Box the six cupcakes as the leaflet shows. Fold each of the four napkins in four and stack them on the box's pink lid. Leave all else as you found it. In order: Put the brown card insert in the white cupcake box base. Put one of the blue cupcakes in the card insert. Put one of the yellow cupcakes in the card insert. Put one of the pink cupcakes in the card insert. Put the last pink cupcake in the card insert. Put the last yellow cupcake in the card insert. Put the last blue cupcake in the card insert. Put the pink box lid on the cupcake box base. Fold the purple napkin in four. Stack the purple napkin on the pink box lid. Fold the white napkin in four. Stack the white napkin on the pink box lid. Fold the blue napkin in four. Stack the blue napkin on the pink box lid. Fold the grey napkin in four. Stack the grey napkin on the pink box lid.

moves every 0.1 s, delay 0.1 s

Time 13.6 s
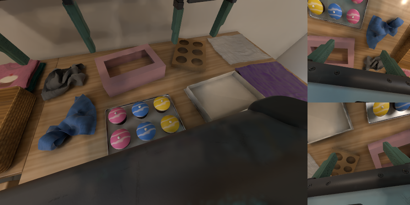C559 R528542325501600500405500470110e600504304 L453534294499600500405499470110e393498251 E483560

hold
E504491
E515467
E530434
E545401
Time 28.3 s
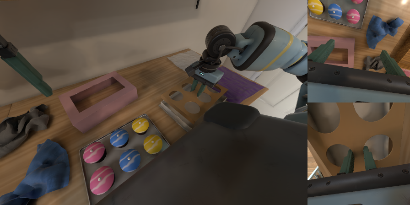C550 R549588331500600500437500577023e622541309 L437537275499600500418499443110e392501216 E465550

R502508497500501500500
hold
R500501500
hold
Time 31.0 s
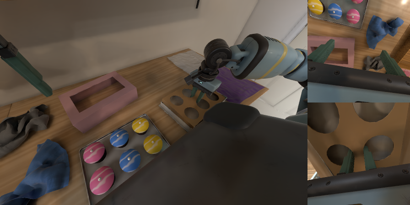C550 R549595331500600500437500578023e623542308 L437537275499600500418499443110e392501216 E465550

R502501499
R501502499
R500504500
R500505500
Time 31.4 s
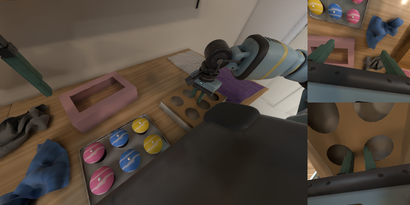C550 R549596331500600500436500577023e623542308 L437537275499600500418499443110e392501216 E465550

R500505500
R500504500
R500504500
R500504500
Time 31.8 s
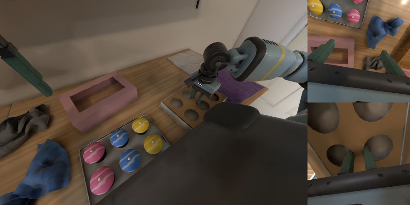C550 R550598331500600500436500577023e623543308 L437537275499600500418499443110e392501216 E465550

R500504500
R500503500
R500500500
hold
hold
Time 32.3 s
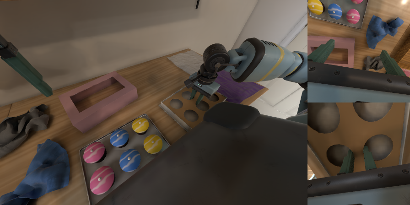C550 R549598331500600500436500577023e623543308 L437537275499600500418499443110e392501216 E465550

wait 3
R500500500500500500540
R500500500500500500540
R500500500500500500540
R500500500500500500539
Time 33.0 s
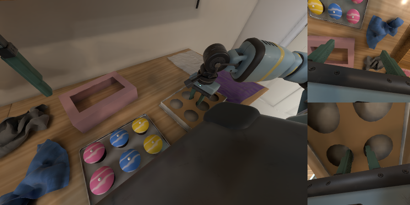C550 R549598331500600500436500577047e623543308 L437537275499600500418499443110e392501216 E465550

hold
hold
hold
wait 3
R500499500 L500498500
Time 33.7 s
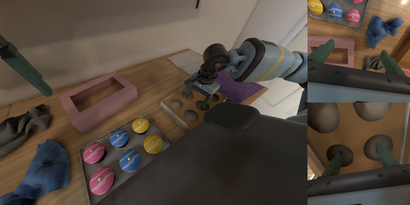C550 R549598331500600500436500577079e623543308 L437537275499600500418499443110e392501216 E465550

R500493500e500493500 L500493499e497505506
R500485500501500500500e500485500 L500485499e496506510
R500478501e500480499 L500478500501500500500e498500510
R500473500e500479499 L500473500e501495509
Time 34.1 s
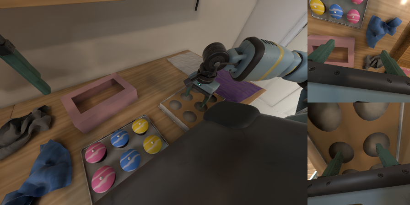C550 R549597332500600501436499577079e623543309 L436536276499600501418499443110e390507221 E465550

R500475500e500479500 L500475499e502492507
R500481501e500480499 L500481499e502490504
R500482501e500481499 L500483500e502489503
R500483500e500482499 L500484500e502489502
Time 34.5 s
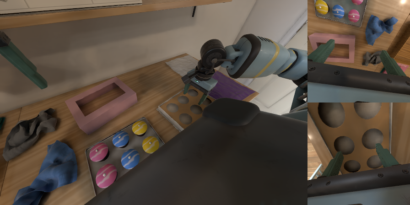C550 R547596335500600501436499577079e620543311 L434535279499600501418500443110e389512225 E465550

R500484499e500482499 L500484499500500501500e503489502
R500484500e500482499 L500484500e503490502
R500485500e500482498 L500486501500500500500e503491502
R500487500e500483498 L500488501e502493502
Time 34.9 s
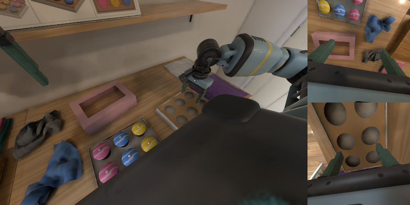C550 R545597338500600501436499577079e618543314 L432536282498600501418499443110e388516229 E465550

R500491500e499484499 L499492501499500499500e503495500
R500498499499500500500e498489499 L498500501e501498498
R500502499
R500502500
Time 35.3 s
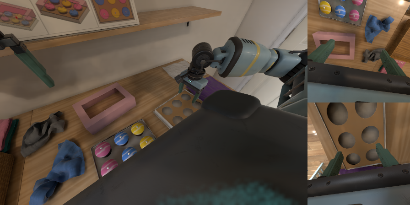C550 R542602341500600500436500577079e616544317 L430541285499600500418499443110e387520232 E465550

hold
Re499502499
hold
hold
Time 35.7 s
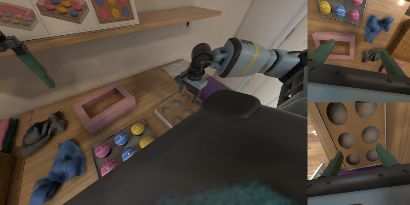C550 R543601341500600500436500577079e616545317 L430540285499600500418499443110e387520232 E465550

B498500500
B489500500
B474500500
B463500500
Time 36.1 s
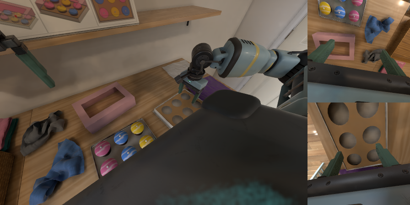C550 R543602340500600499436501577079e617544315 L430541285499600499418499443110e388520231 E465550

R503497495501500500500 B461500500
L502498498 B470500500
B486500500
hold
